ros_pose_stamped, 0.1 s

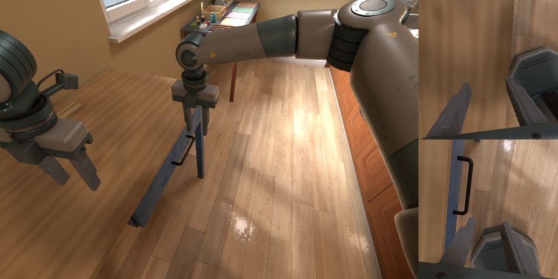R 621 -15 930, 1 0 -100, -39 -92 0, 44. L 389 251 1018, 3 8 -100, -22 -97 -9, 60. Base. Head -6 46. Camera 136 -6 1380, 69 -7 -72, -10 -100 0
right_pose: {position: {x: 0.6210, y: -0.0148, z: 0.9301}, orientation: {x: -0.980, y: 0.199, z: -0.004, w: 0.002}}
right_gripper: {position: 0.0440}
left_pose: {position: {x: 0.3889, y: 0.2507, z: 1.0184}, orientation: {x: -0.993, y: 0.113, z: -0.011, w: 0.042}}
left_gripper: {position: 0.0597}
base: {forward: 0.0000, left: 0.0000, turn_left: 0.000}
head: {pan: -0.099, tilt: 0.798}

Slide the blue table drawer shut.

right_pose: {position: {x: 0.5924, y: -0.0310, z: 0.9542}, orientation: {x: -0.980, y: 0.199, z: 0.001, w: 0.000}}
right_gripper: {position: 0.0480}
left_pose: {position: {x: 0.3892, y: 0.2507, z: 1.0183}, orientation: {x: -0.993, y: 0.113, z: -0.011, w: 0.043}}
base: {forward: 0.0001, left: 0.0001, turn_left: 0.000}
